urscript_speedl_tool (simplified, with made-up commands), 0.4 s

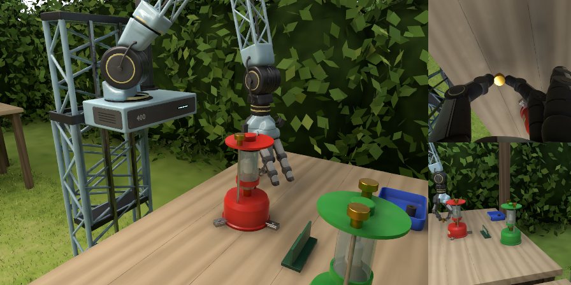R 140 370 887, 0 100 0, 52 0 -85, 20, tips 0 -23 175, 30 113 167, 0 20 177, -30 116 164. Camera 426, 0 31 95, 100 0 0

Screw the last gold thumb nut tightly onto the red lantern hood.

speedl(in_tool([-0.043, 0.045, -0.180, 0.00, 0.01, -1.38]), a=5)
rq_move(246)
set_thumb([0.000, 0.000, 0.000])
set_index([0.000, -0.003, 0.002])
set_middle([0.000, 0.000, 0.000])
set_ring([0.000, -0.023, 0.014])
